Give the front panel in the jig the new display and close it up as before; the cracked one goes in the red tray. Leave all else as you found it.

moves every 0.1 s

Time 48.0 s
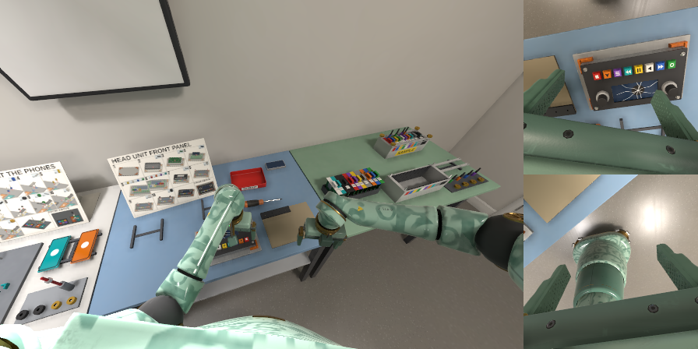C546 R546657321499600500600501492110e603573286 L478660327500600500400500508110e451613260

hold
B501498504
B505492513
B509483525
L502500501 B513475537
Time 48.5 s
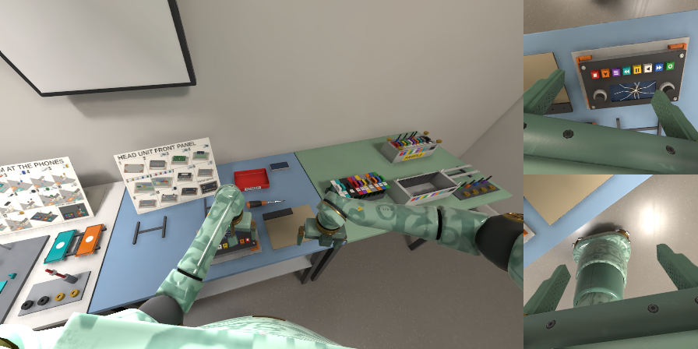C546 R546656321500600501600501492110e604573284 L478660328500600500400500508110e451613261

B518469549
B522464558
B525459565
B527455570
B529453574
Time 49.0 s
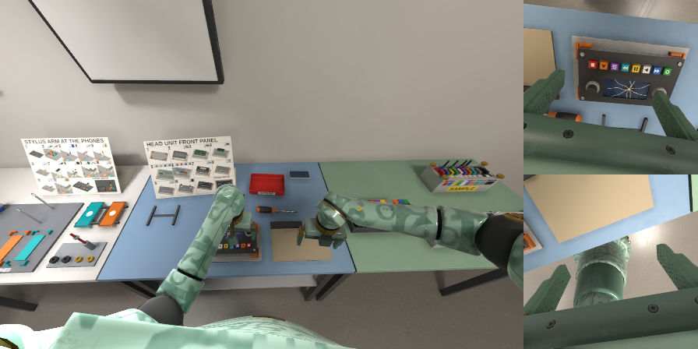C546 R546657321499600501600501493110e603573282 L478660327500600500400500508110e450613261

B529453575
B528454573
R498499500 B527455570
B524459564
B521464556
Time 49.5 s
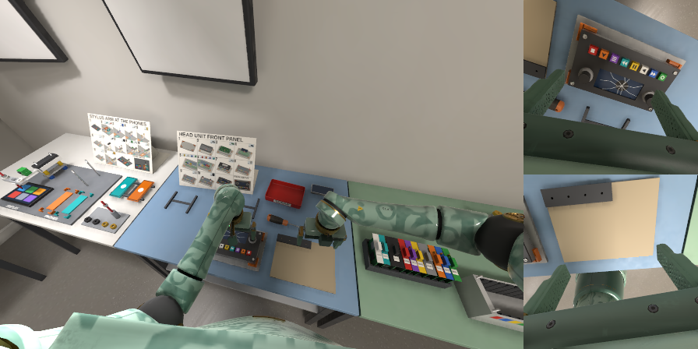C546 R546657321499600500600501493110e602573283 L477660327500600499400500508110e449613260

B517471546
B513478535
B508486522
B503494510
hold
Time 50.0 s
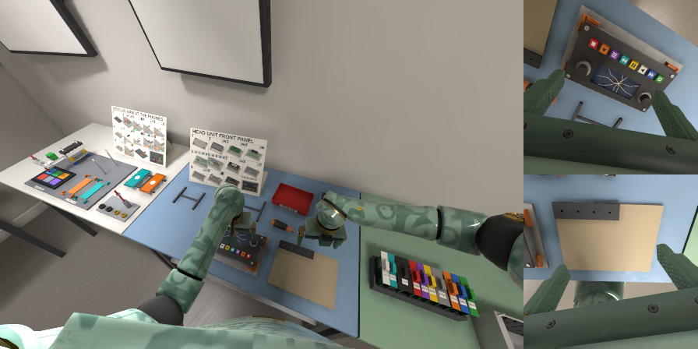C546 R546657320499600500600501493110e603573285 L478660327500600499400500508110e451613260

hold
hold
hold
hold
R499499499
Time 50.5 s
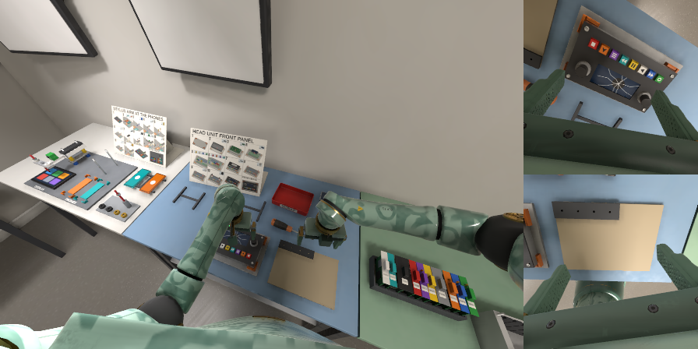C546 R546657321499600500600501492110e603573286 L478660327500600499400500508110e451613260

R496499498499501502500
R492498497499503504500
R489498497498504506500e500498501
R485497495497506508500e500497502
R481495494496508510500e501498501
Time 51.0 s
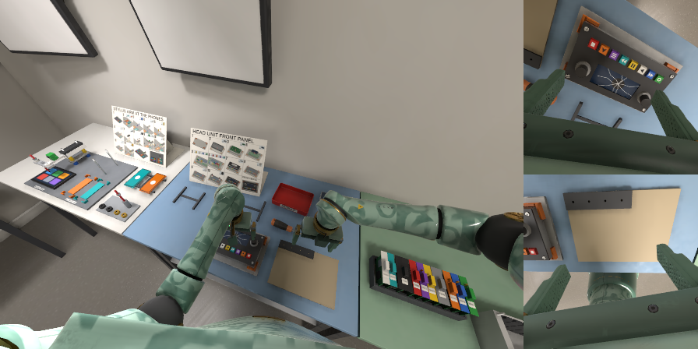C546 R540655319489599497598511484110e603573286 L478660327500600500400500508110e451613260

R477492494495509511500e501499500
R473490494494511513500e501498500
R470487494494513516500e501498500
R467484494492515517500e502498500
R464479496490517519500e501498500
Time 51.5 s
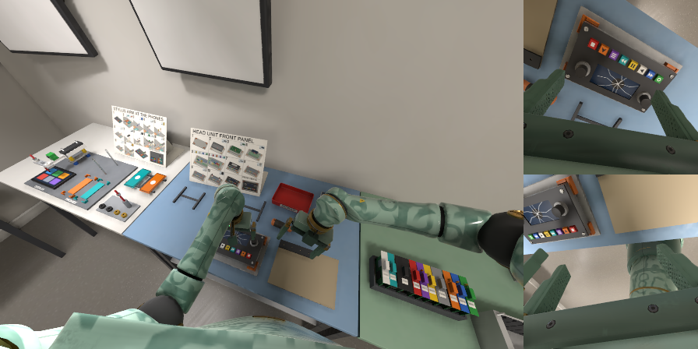C546 R524648315460591490585532459110e604572286 L478660327500600500400500508110e451613260

R463475498489520520500e502497500
R463470501487522521500e502497500
R463467504485524522500e502498500
R464462509483526522500e502498500
R468459514480528523500e502498500
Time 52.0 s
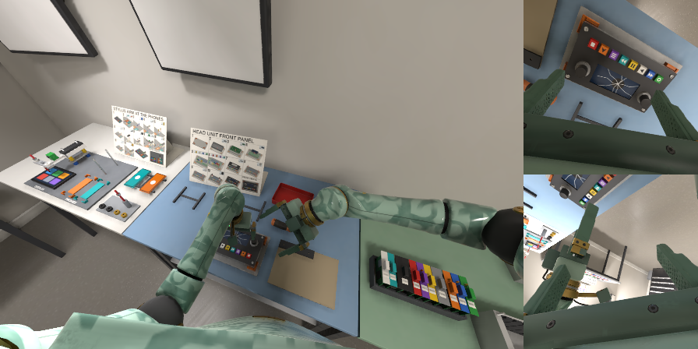C546 R504630317425565493541539418110e604570287 L478660327500600500400500508110e451613260

R472457520479530523500e502497500
R478456526477531523500e502498499
R484457530475532523500e502499499
R490460535472533523500e502499499
R498464540471534523500e501499500
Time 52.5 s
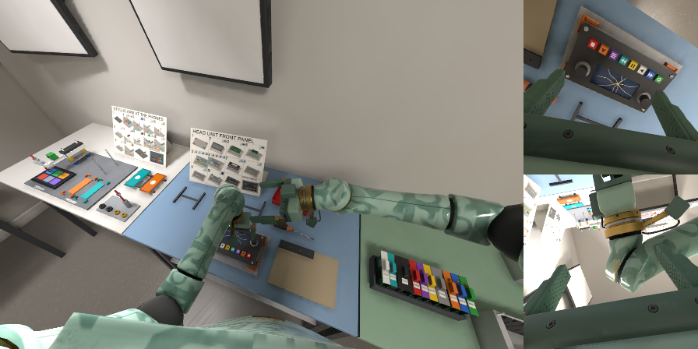C546 R495608334408533521476495403110e605568287 L478660327500600500400500508110e451613260

R505468543469535523500
R511475543468535522500
R517483542467536522500e500498501
R522491539466536521500e499501500
R526499534466536520500e499499501
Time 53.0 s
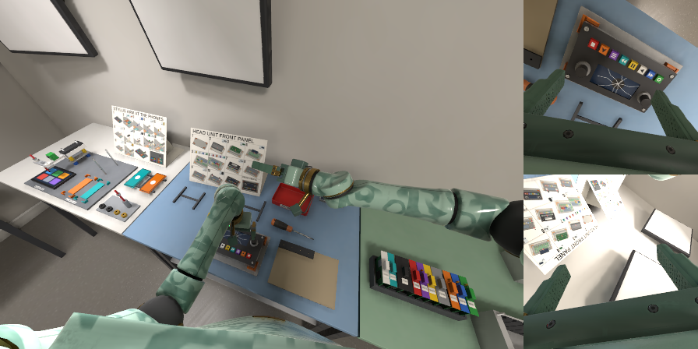C546 R503598356425526561442429460110e605566288 L478660327500600500400500508110e451613260

R527506527466535518500e497498503
R528512519465534517500e497498503
R527517510466533515500e498497503
R526521501467531513500e497497504
R524523492468530511500e497497504
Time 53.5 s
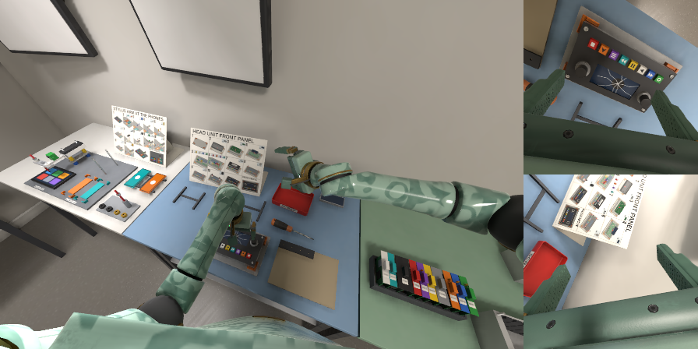C546 R518607363457555572467417544110e604565290 L478660327500600500400500508110e451613260

R521522485469528508500
R519521478470526506500
R516519473472524504500
R514515470474521501500
R512511468475519500500e496497504
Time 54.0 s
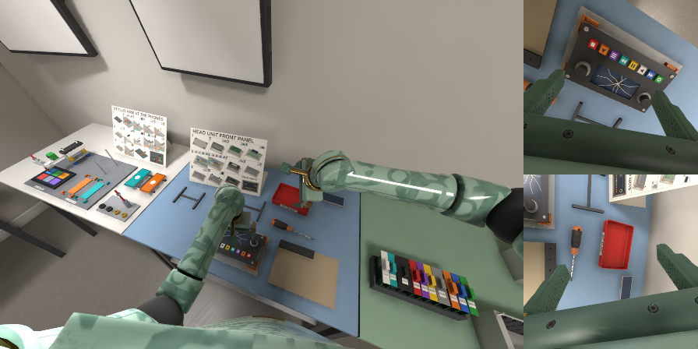C546 R527617350480585548504451587110e603563291 L478659327500600500400500508110e451613260

R510508468477516499500e497499502
R509506467479514498500e496499503
R508503469481512497500e496498503
R507501471483510496500e496498503
R506498474485508496500e497497503
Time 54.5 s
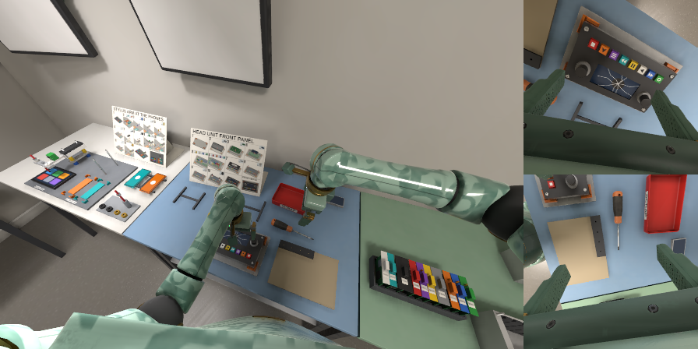C546 R532619333493598519524484596110e602562292 L478660327500600500400500508110e451613260

R505497477487507497500e498499502
R504497481489505497500e498498502
R504497484491504497500e498498502
R503497487493503497500e498499502
R502497491495502498500e499499501
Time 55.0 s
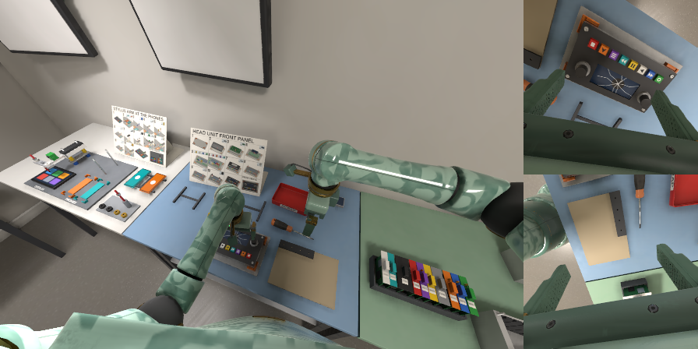C546 R534618324499600502531498595110e601561293 L478660327500600500400500508110e451613260

R501498494497501499500e499499501
hold
hold
hold
R472499508499500500478 L490483508500520500487
R443499516500500500460 L481467516500540500474
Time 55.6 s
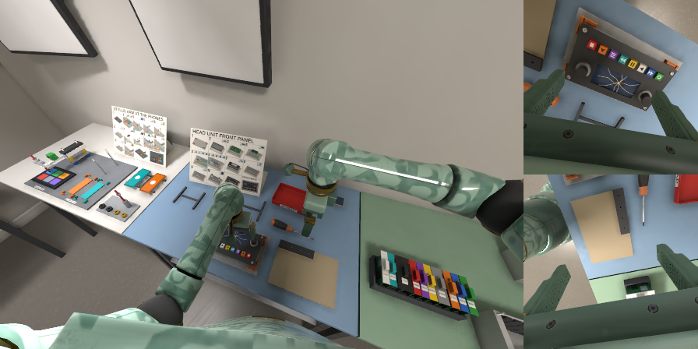C546 R530617325500600500532500595108e595561296 L476657329500600500402500520108e449613262

R431500519500500499460 L475462520500547500500
R433499519500500500467 L475462519500547500486e486491524
R443498515 L481466516500541500500
R454499511 L486472512500533500500
R460500510 L488474512500530500487e481490521
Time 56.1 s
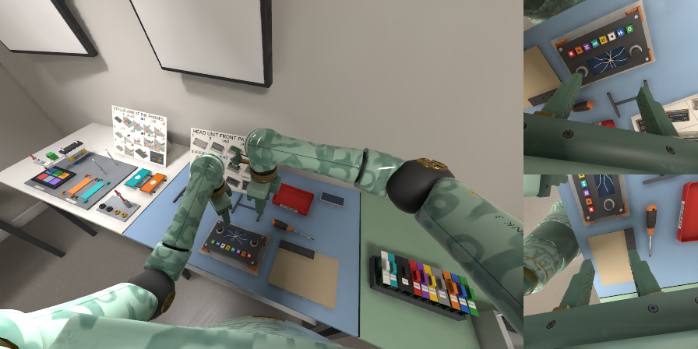C546 R498617333501600499532501595044e564560304 L465638337501600500446500584070e444609273

R472499508 L484470515500535501500e450479533
R487499504501500500500 L478466518500543501487e435466540
L476463518499547500500e440458537
L478462517499546500500e452456531
L486473510500530499500e471470518
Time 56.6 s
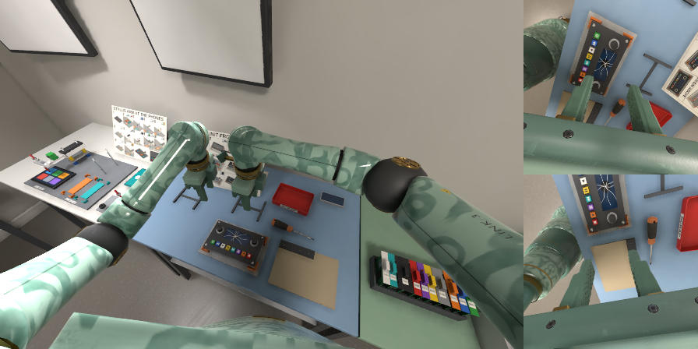C546 R491617335501600499532500595044e556560304 L454620347499600500522500597044e417591290

L494489503500511499500
L499498500
L500500500500500500500
hold
hold
hold
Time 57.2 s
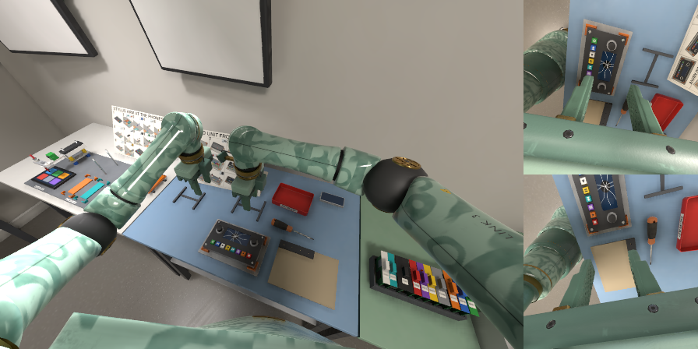C546 R491617335500600500532500595044e556560304 L452617348500600500532500595044e413588292

R500502499 L500502499e496498502
R500506500e500508500 L500506499e489495504
R500510500e500511500 L500510500e486496505
R500515499e501514501 L500514500e487501506
R500520499e501518502 L500519500e488506505
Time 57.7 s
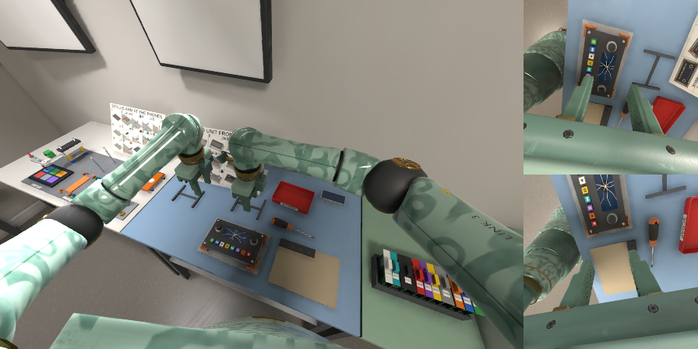C546 R491618334500600499532500595044e556559304 L452618347500600500532500595044e408582293

R500523500e501521502 L500523500e490510504
R500526500e500522501 L500526500e492512503
R500524500e500521501 L500524499e493513503
R500520499e501519502 L500520499e495513503
R500518499e502518502 L501518499e496513503
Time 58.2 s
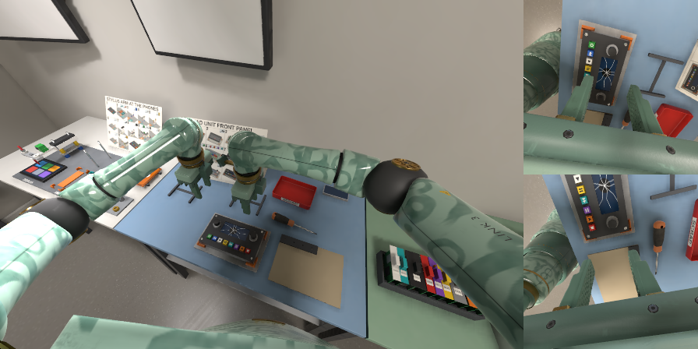C546 R490619333500600499532500595044e556559303 L452620346500600500532500595044e404577293

R500516500e501517502 L501516500e496513504
R500518500e501519503 L500518500e496514503
R500521500e501520503 L500521500e496516503
R501522500e502521503 L500522499499500500500e496516503
R501520499e502520503 L500520499e496516503
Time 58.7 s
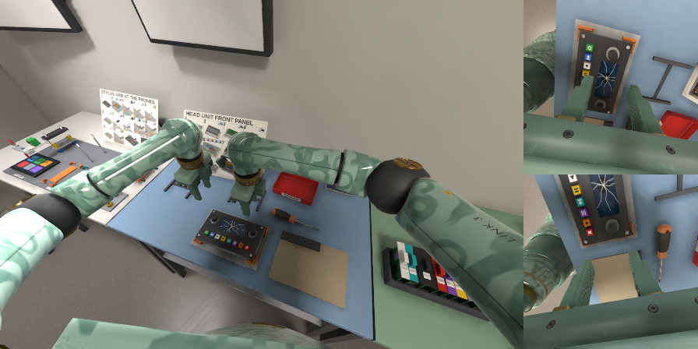C546 R490619332500600500532500595044e557559303 L452619344500600499532501595044e402574294

R500520499e501520503 L500519500e496516503
R500519500e501519503 L500519500e496516503
R500520500e501519504 L500520500e496516503
R500520500e502519504 L500520500e496516503
R500521499e502520504 L500521499e496517503
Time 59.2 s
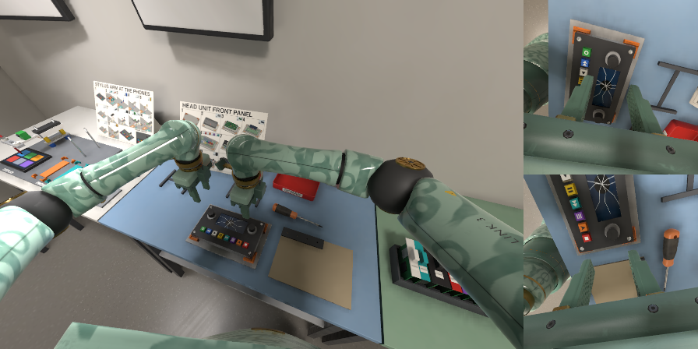C546 R490619329500600500532500595044e557558303 L452619342500600499532501595044e399572293

R500519499e502519504 L500519499e496516503
R500519499e502519504 L500519499e496516503
R500519500e502519505 L501519499e496515503
R500519500e502518505 L500519500e496515504
R500520499e502519505 L500519500e496515504
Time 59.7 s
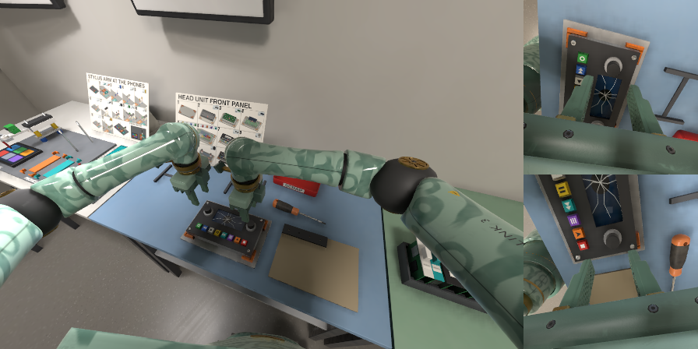C546 R490619326500600500532500595044e558557302 L451619339500600500532501595044e397569292

R500519499e502517505 L500519499e496515504
R500516500e502515506 L500516499e495513504
R500513500e502513507 L500513499e495511505
R500509499e502508506 L501508500e496506505
Le497500503
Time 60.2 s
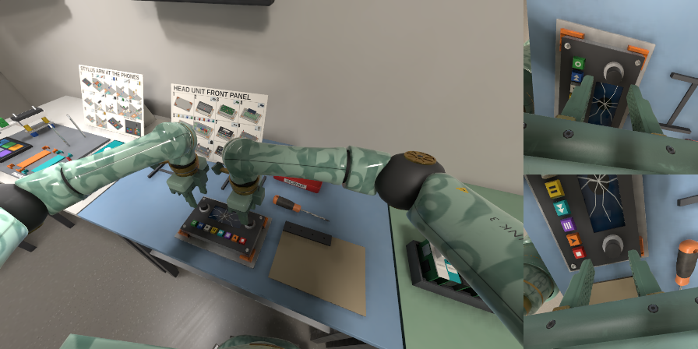C546 R490617323500600500532500595044e559555302 L452617336500600500532500595044e394566291

hold
hold
hold
L500501500
R500500500500500500489
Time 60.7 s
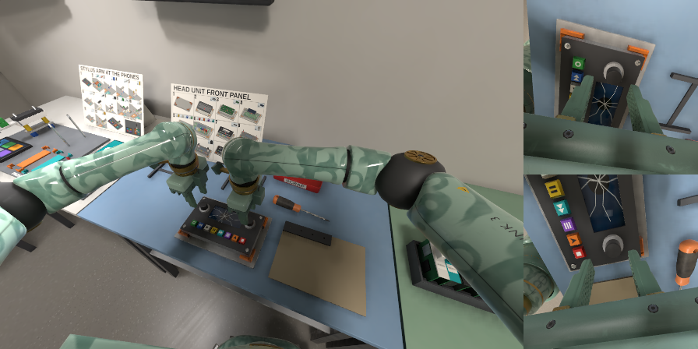C546 R490617323500600500532500595044e559555302 L451617336500600499532501595044e394566292

R494502505502500504500
R485506514504500510486
R480508519505500513500 L501506501501500499500
R479508519505500514489 L502515502
R479508519505500514500 L502520502
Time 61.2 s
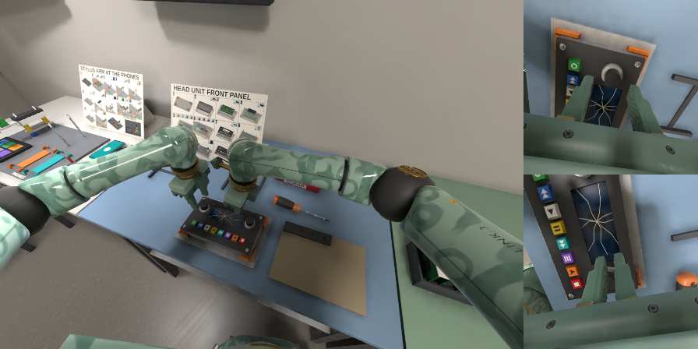C546 R481620331481598506532501595010e558562301 L452621337501600500532500595044e395567291

R479508519506500514490 L503521502500501500500
R480508518506500514500 L502519501
R481509517506500514500 L501516500
R486515512504501510500 L500511499
R493522506502501505500 L500504499501500500460
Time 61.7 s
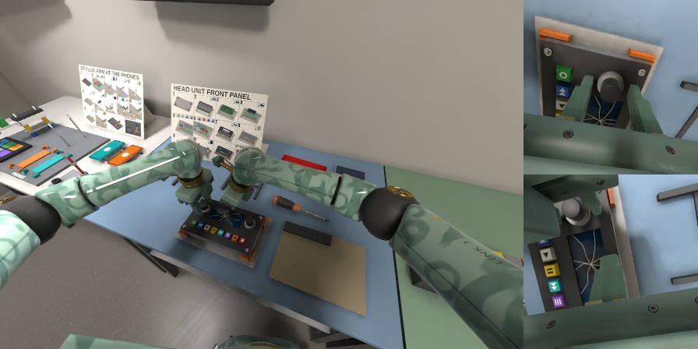C546 R471627339461591513532501595000e556571297 L453630337501600500533500595044e397572290

R498520502 L500500499501500500460
R499512500 L500499500500500500461
R500507500
R500510500
R500511500
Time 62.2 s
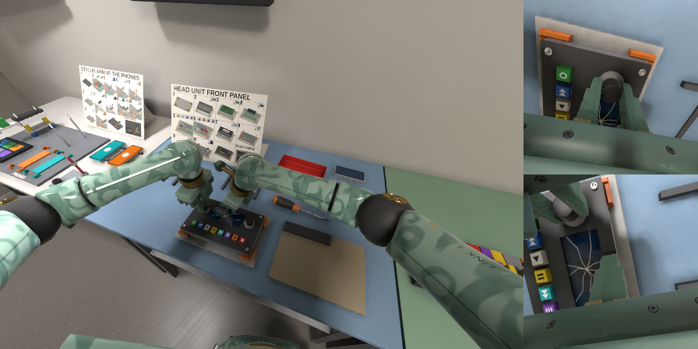C546 R471630340459590514533500595000e555574296 L452629338500600501533499595023e397573291

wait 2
L500497500
L500493500
L500490500
L500491500
L500487501
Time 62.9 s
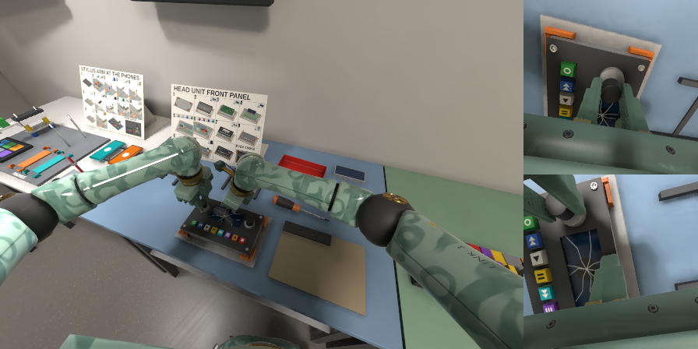C546 R471630340459590514533500595000e555574296 L453626337501600501533499594023e396571291

L499484501
L499489501
hold
hold
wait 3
L499500502
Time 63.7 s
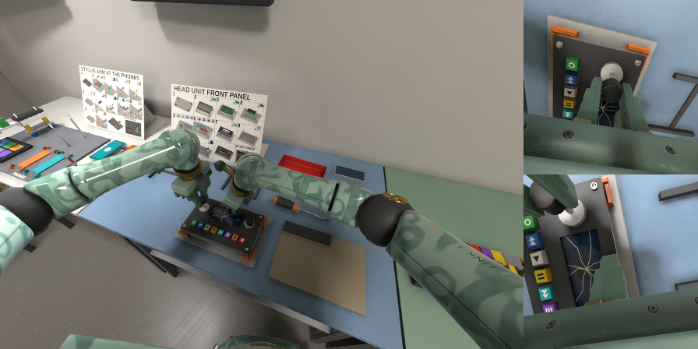C546 R471630340459590514533500595000e555574296 L453621337500600500533499595023e395568292

L499501503
hold
hold
hold
R500501499 L477500501
